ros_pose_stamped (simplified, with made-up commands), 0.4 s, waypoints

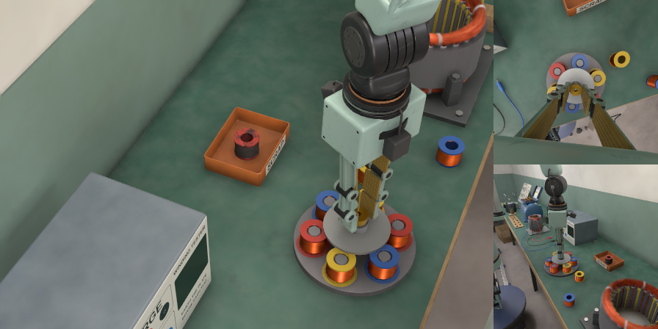R 424 440 94, 0 0 -100, 88 -48 0, 31. Camera -368 262 1066, 61 29 -74, 42 -91 -1
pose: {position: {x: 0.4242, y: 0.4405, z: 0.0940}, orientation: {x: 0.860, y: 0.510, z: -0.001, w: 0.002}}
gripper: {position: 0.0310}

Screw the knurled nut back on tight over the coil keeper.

pose: {position: {x: 0.4243, y: 0.4408, z: 0.0940}, orientation: {x: 0.870, y: 0.493, z: -0.002, w: 0.002}}
gripper: {position: 0.0519}
